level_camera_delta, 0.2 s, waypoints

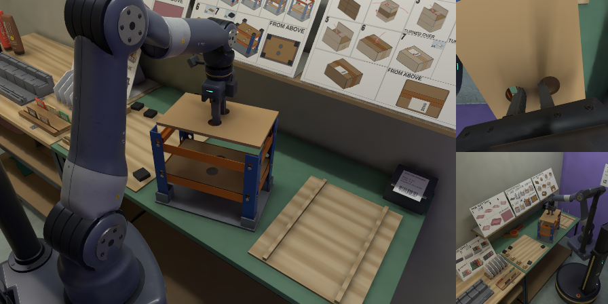R -16 527 823, 0 100 -1, 36 1 93, 24. Base. Camera 817, 1 62 79, 100 -2 0

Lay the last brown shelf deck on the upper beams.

R491499504500499500477 B500500500
